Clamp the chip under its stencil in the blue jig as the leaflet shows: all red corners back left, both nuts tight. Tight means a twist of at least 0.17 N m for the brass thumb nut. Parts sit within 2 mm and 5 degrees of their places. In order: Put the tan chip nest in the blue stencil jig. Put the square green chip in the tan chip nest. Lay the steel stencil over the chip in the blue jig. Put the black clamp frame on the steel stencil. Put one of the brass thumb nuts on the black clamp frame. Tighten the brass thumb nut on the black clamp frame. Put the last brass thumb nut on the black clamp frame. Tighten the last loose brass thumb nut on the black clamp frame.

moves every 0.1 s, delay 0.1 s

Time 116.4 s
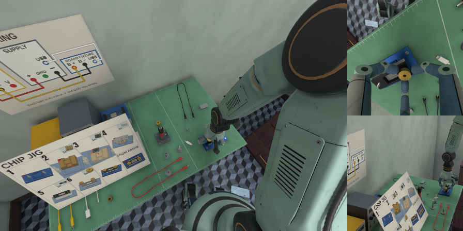C560 R545665309500600500410500543030t500477632i520511632m480511632e550520285

R500500500500443500500
R500500499500443500500
R500500499500443500500
R501500500500443500500
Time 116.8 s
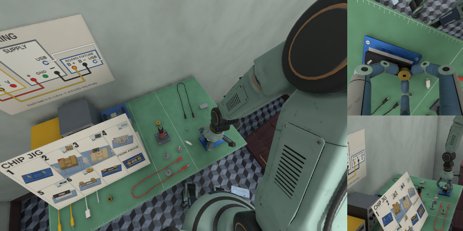C560 R545665309500600500409500458030t500477632i520511632m480511632e550520285

R501500500500443500500
R501500500500443500500
R500500500500447500500
R500500500500467500500
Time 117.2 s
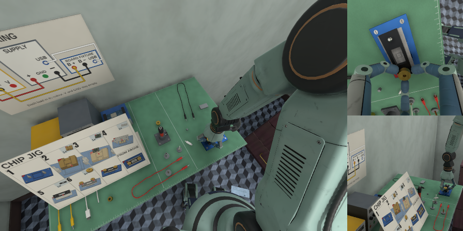C560 R545665309500600500473500404030t500477632i520511632m480511632e550520285

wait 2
R500500500500500500500
hold
Rt500505500i496498500m504498500
hold
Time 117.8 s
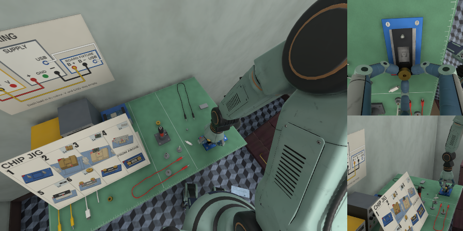C560 R545665309500600500492500400030t500477632i520511632m480511632e550520285

R500500499
R500500499500501500500t500501499i498499499m502499499
R500500499500506500500t500504497i495497496m505497496
R500500499500524500500t500505496i493496495m506496495
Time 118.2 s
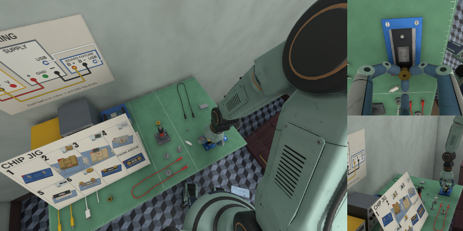C560 R545665309500600500491500400023t500480632i516509632m483509632e550520285

R500499500500544500500t500505497i495497496m505497497
R500499500500552500500t500506498i494497498m505497498
R500499500500553500500i495497498
R500499500500554500500t500505498m504497498
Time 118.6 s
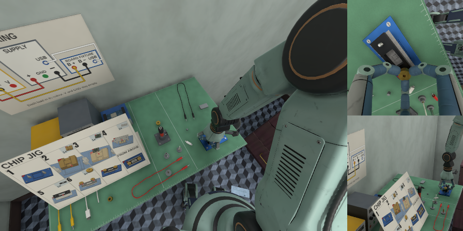C560 R545665309500600500433500426020t500481632i515509631m484509631e550520285

R500499500500554500500t500504498i497498498
R500499500500553500500t500503498i498498498m502498498
R500499500500554500500t500502499i498499499m502498499
R500499500500554500500t500501499i499499499m501499499
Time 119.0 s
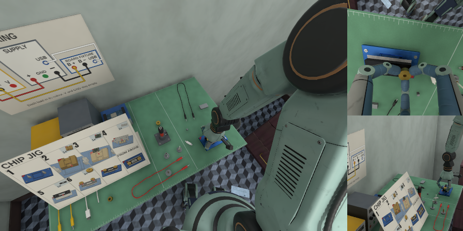C560 R545665309500600500400500499021t500481632i516509632m484510632e550520285

R500499500500554500500
R500499500500554500500
R500499500500554500500m501498499
R500499500500554500500m501497499
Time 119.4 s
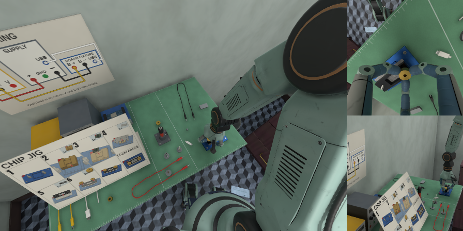C560 R545665309500600500431500573022t500481632i516509632m484510632e550520285

R501500500500554500500
R501500500500554500500t500502499i496499498m503497498
R501500500500554500500
R500500500500554500500i495500498
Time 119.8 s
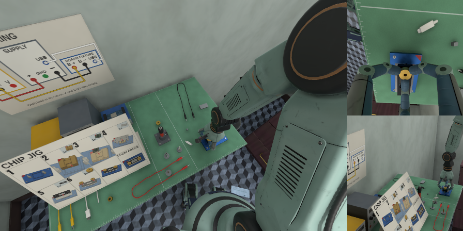C560 R546665309500600500507500600021t500481632i517508632m484509632e550520285

R500499500500550501500
R501499500500531501500
R501500500500511500500
hold
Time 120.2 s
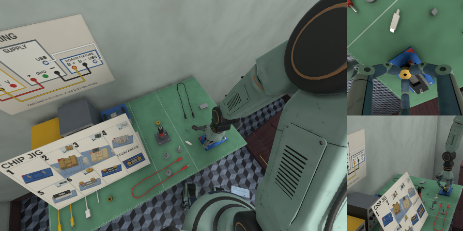C560 R546665310500600500561500579021t500481632i517508632m484509632e550520285

Ri496501498m501498499
R500500500500500500500t500503499i494500498m503497498
R500500500500501500500t500508496i488497493m508494494
R501500500500503500500t500512493i482493488m514490489
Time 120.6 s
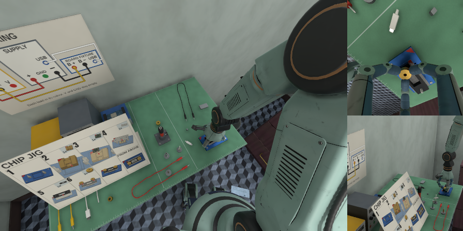C560 R546665310500600500561500579021t500482632i517508632m484509631e550520285

R501499500500507500500t500513492i481493487m516490488
R501499500500511500500
R501499500500514500500
R501499500500514500500
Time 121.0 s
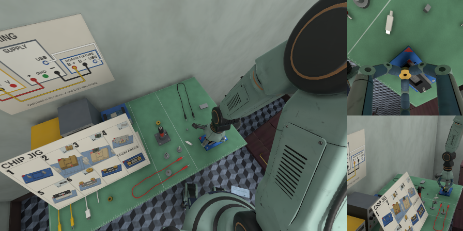C560 R546665310500600500571500571019t500482632i516508632m485509631e550520285

R501500500500512500500
R501500500500510500500
R501499500500509500500
R501499500500508500500
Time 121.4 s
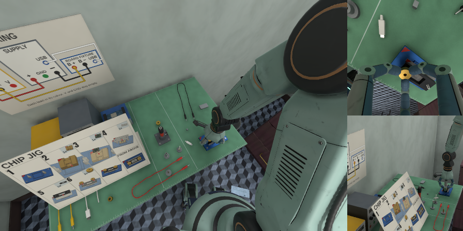C560 R546665310500600500582500558019t500482632i516508632m485509631e550520285

R501500500500508500500
R501500500500508500500
R501500500500508500500
R501500500500508500500
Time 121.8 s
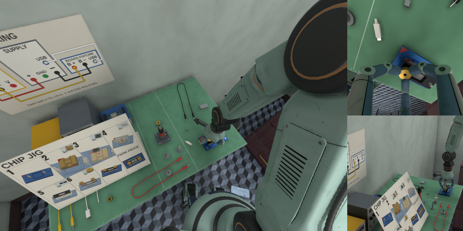C560 R546665309500600500587500549019t500482632i516508632m485509631e550520285

R501500500500509500500i480494486m515489488
R501500500500509500500
R501500500500508500500
R501500500500508500500
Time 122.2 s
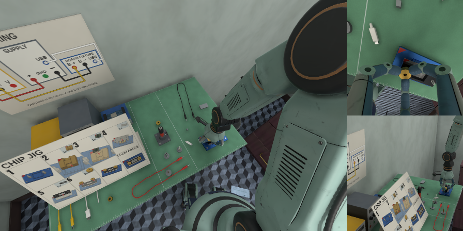C560 R546665309500600500593500537019t500482632i516508632m485509631e550520285

R501500500500509500500
R501500500500509500500
R501499500500508500500
R501499500500508500500
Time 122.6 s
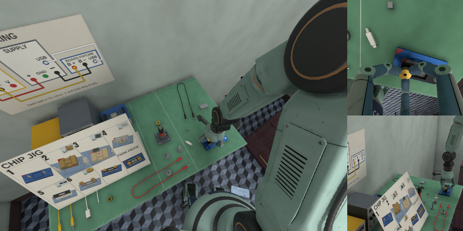C560 R546665309500600500596500526019t500482632i516508632m485509631e550520285

R501500500500509500500
R501500500500509500500
R501500500500509500500i479496486
R501500500500509500500
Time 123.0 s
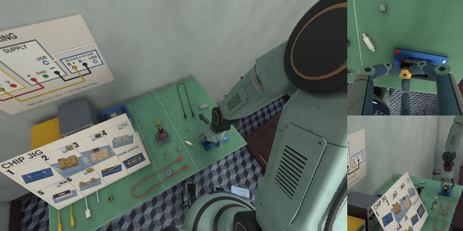C560 R546665309500600500599500513019t500482632i517507632m486510631e550520285

R501500499500508500500
R501500499500508500500
R501500499500509500500i478497486m513487488
R501499499500509500500
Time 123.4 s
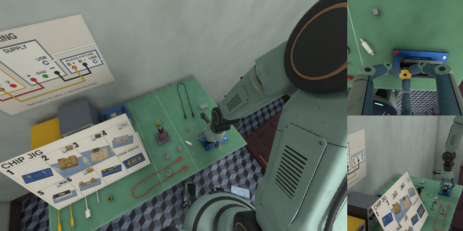C560 R546665309500600500600500501019t500482632i517507632m487511631e550520285

R501499499500508500500
R501500499500508500500i479497486m512486488
R501500499500509500500
R501500499500508500500
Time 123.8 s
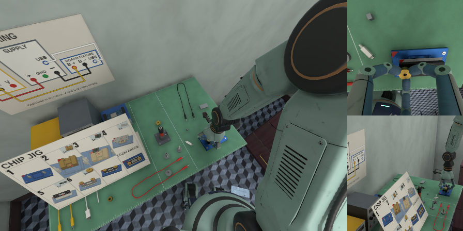C560 R546665309500600500599500489019t500482632i515508632m487510631e550520285

R501499499499505500500
hold
R501500499500501500500m512485487
hold
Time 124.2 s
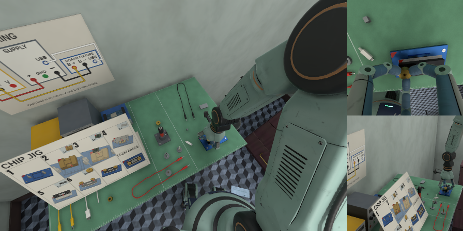C560 R546665309500600500599500484019t500482632i515508632m487510631e550520285

hold
R501499499500504500500
R501499499500507500500m511484488
R501500499500508500500
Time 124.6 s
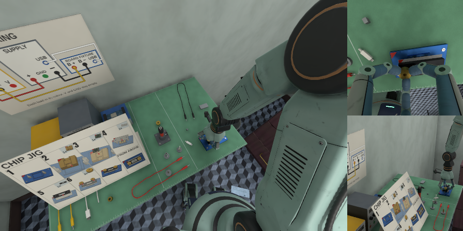C560 R546665309500600500598500481019t500482632i515508632m487510631e550520285

R501500499500508500500
R501499499500509500500
R501500499500509500500
R501500499500508500500
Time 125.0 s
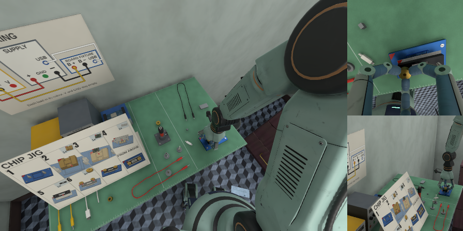C560 R546665309500600500595500470019t500482632i515508632m486509631e550520285

R501500499500508500500i479497486
hold
hold
Rt500510494i486495491m511491492
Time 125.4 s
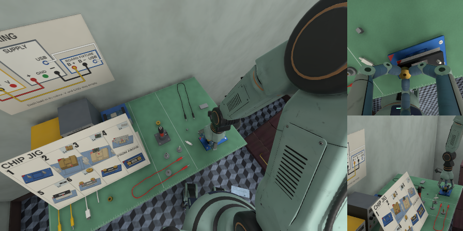C560 R546665309500600500593500463019t500482632i515508632m486509631e550520285

R501499499t500504498i494499497m503496497
Rt500499500i501500500m499500500
Rt500497500i503502500m497502500
Rt500495500i504503500m495502500
Rt500494499i505504500m494503500
R500500500m495502501
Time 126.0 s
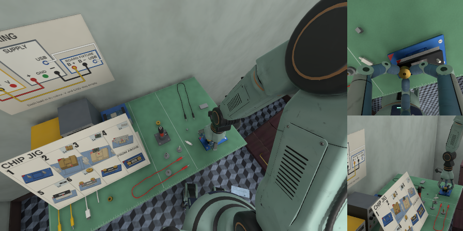C560 R546665309500600500592500462025t500478633i518510632m484511631e550519285

Rt500499500
hold
hold
hold
R500498500
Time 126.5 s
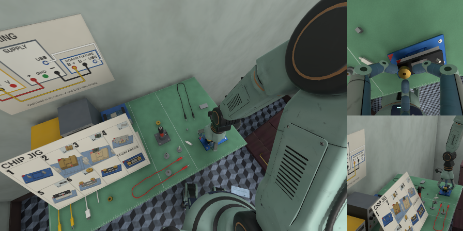C560 R546665309500600500592500462034t500475633i522512632m479513632e550519285

R500496500
R500493500
R500488500
R500483500
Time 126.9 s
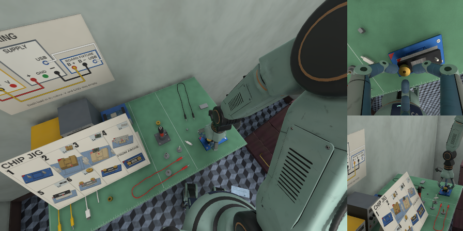C560 R546662309500600500592500462034t500475633i522512632m479513632e550518283

R500480500
R500482500
R499487500
R499494500
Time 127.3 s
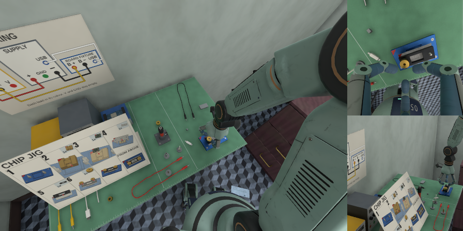C560 R546655309500600501592500462034t500475633i522512632m479513632e551513275

R500498500
hold
hold
R491501506500495500500t500499500m498501501
R481502513501488500500
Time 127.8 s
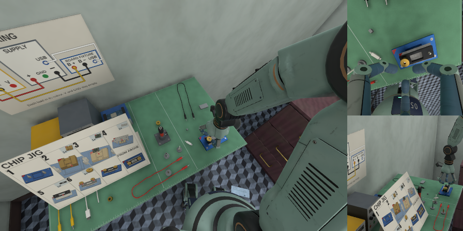C560 R546653309500600500592500462034t500475633i522512632m479513632e551512274

R473501523503482501500i501501500
R469500531505477501500t500499500m499500500
R466500535506474501500
R464500537508474501500
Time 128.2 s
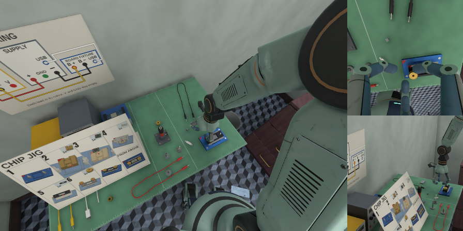C560 R535654319499600504599501487036t500474633i523513632m477514633e547515278

R464499538509474500500
R464500537509473500500
R460501533509473499500
R456502526507473498500
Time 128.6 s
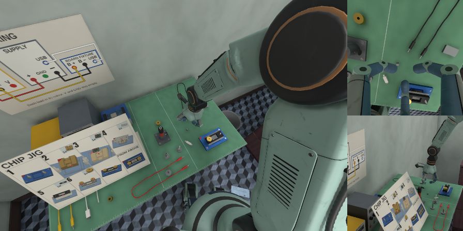C560 R519654335495599515596500527037t500474633i523513632m477513633e540519283

R452503512502473497500
R450504499497475496500
R451506490494478496500
R454508487493480496500
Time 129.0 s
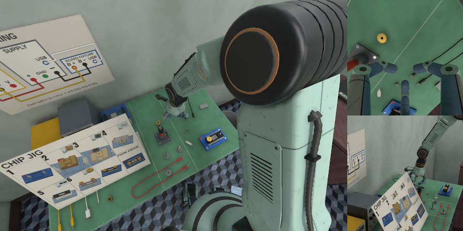C560 R498655341494599515577495563037t500474633i523513632m477513633e530525287

R462512489492483496500
R471516494493487497500
R481518499495491498500
R489517502496494498500
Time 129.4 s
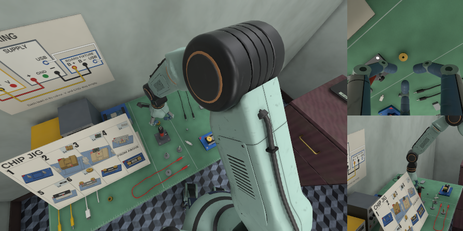C560 R482660336498600503558498581037t500474633i523513632m477513633e518533290

R495511501
hold
hold
hold
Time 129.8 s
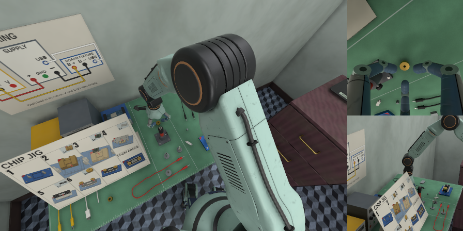C560 R479665337500600500554500584037t500474633i523513632m477513633e515538293

hold
R500508500
R501515500
R501516500
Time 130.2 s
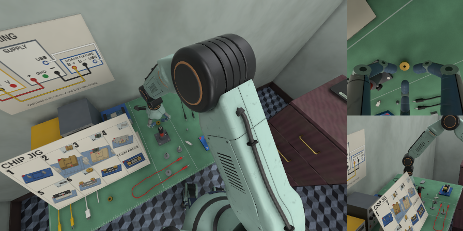C560 R479666337500600500554500584037t500474633i523513632m477513633e515539293

R500514500
R500513500
R500511500
R500506500
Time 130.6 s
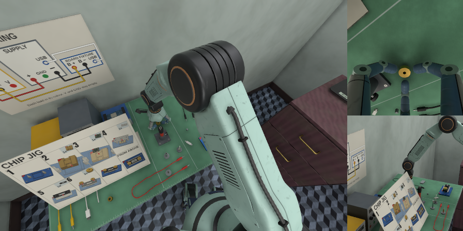C560 R479673337500600500554500584037t500474633i523513632m477513633e513543296

hold
hold
hold
Rt500506500i496498500m505497500
hold
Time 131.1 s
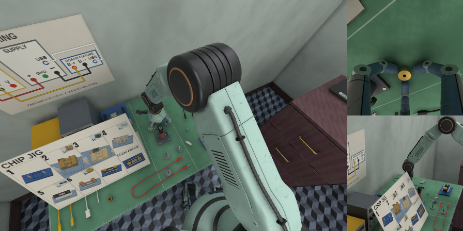C560 R479674337500600500554500584037t500474633i523513632m477513633e513544296

Rm505497500
Rt500503500i496498501m505497500
Rt500503500i496498501m505497500
Rt500503500i496497500m505497500
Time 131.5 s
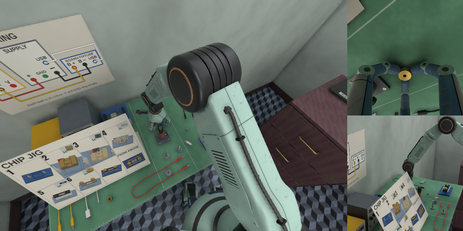C560 R479674337500600500554500584024t500480633i518511633m483510633e513544296

Rt500498499i495497499m500500499
Rt500500499i498499499m502498498
Rt500503498i495498497m506497496
Rt500506497i494497495m508496495
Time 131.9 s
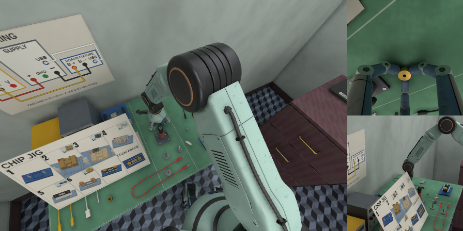C560 R479674337500600500554500584022t500479633i516509633m484509633e513544296

R500499500i494497496m507496496
R500496500
R500493500t500504498
R500491500
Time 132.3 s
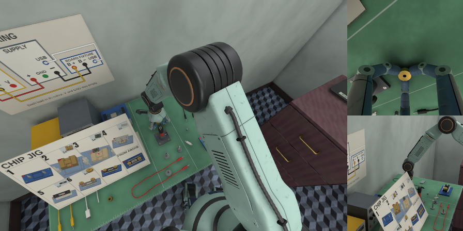C560 R479673337500600500554500584020t500481632i515509632m485508632e513543296

R500489500
R500485500
R500487500
R500493500
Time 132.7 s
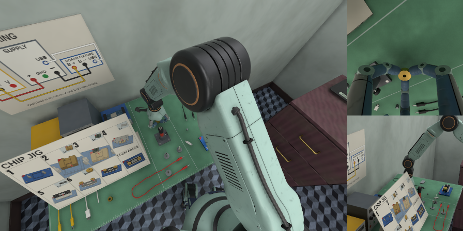C560 R479668337500600500554500584020t500481632i515509632m485508632e514540294

hold
hold
R504490501500496500500
R510479502500490500500
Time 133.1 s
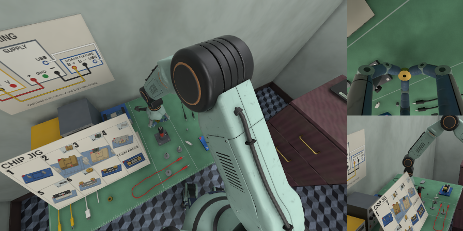C560 R479666337500600500553500585020t500481632i515509632m485508632e515539293

R521474508499480500500
R532474516499471500500
R539481522499466501500t500505497i494496496m507495495
R541490525500463501500t500506497i493496496m508494495
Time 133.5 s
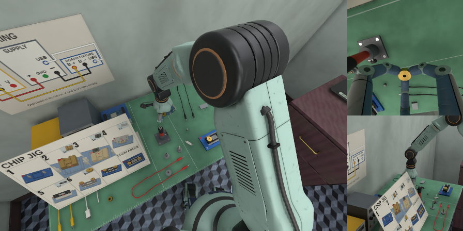C560 R490655342500600499522501598020t500481632i515509632m485508632e522532291

R542496525500461500500i492496495
R542498523500461500500
R541499519500461500500
R539499513501462501500
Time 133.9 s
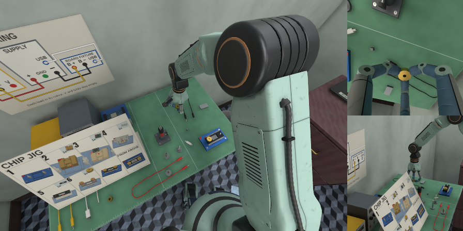C560 R508654352499600498464501593019t500481632i515509632m485508632e532532295

R537500504501462501500
R535500494501461500500
R532500486501461500500
R530499481501462500500
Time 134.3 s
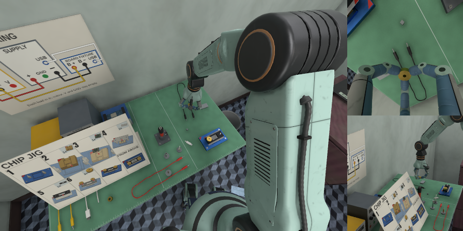C560 R524654352498600499418499558019t500481632i515509632m485508632e540530295

R529500478500462500500
R528500477500462500500
R528500476501461500500
R527500475501462500500
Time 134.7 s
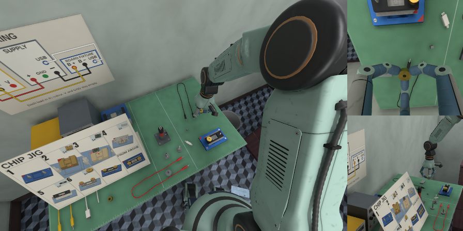C560 R537654343498600499400498503019t500481632i515509632m485508632e546525291

R527500473500462499500
R526500473500462499500
R525502472501461500500
R524505471501461500500
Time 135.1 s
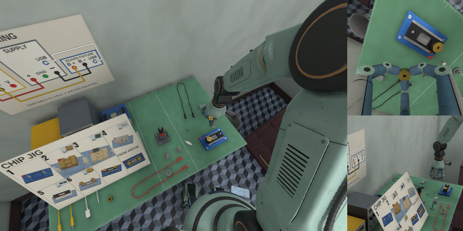C560 R549654331499600499415499447019t500481632i515509632m485508632e552520285

R523508472500463499500
R522512474500465499500
R517515481500471499500
R512516488500480499500
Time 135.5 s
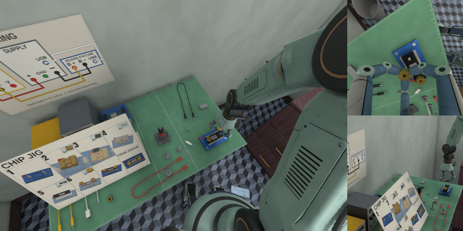C560 R558658319500600500455499411019t500481632i515509632m485508632e556518282

R506511494500490500500t500506496i493495496
R502504498500497500500t500505497i494496497m507495496
Ri496497498m505496497
Rt500504498
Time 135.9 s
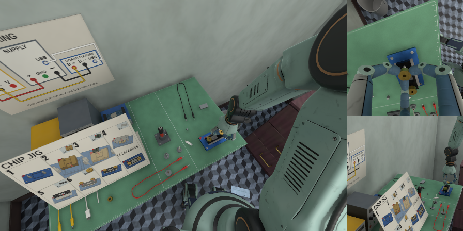C560 R561662317500600500467500406019t500481632i516508632m485508632e558520285

Ri495497497
hold
hold
R501501501
R501503502
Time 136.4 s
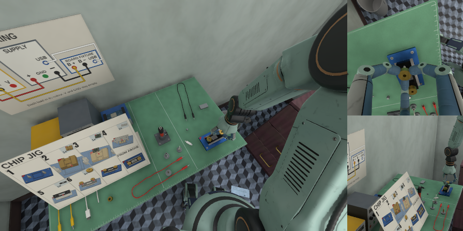C560 R561662317500600500467500406020t500481632i516508632m485508633e558520285

R501505501
R500505500
R500505500
R500505500
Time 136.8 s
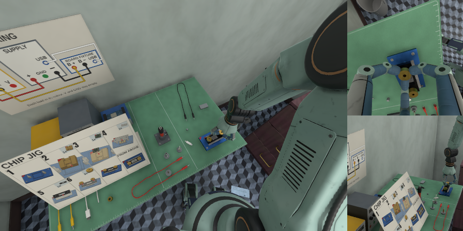C560 R561664318500600500467500406020t500481632i516508632m485508633e558521286

hold
Rm506495496
Rt500505497i494496496m507494495
Rt500504498i495497497m506495496
hold
R500501500500501500500
